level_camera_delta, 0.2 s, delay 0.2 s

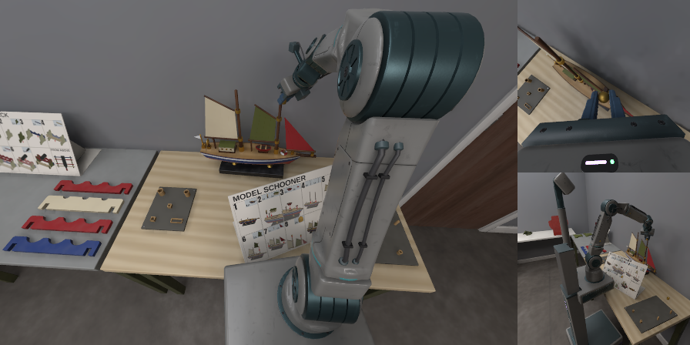R 89 390 648, -32 82 47, 83 0 56, 20. Base. Head -7 51. Camera 800, 0 78 63, 100 0 0

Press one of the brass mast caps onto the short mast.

R493511517500500501480 B500500500 E500499
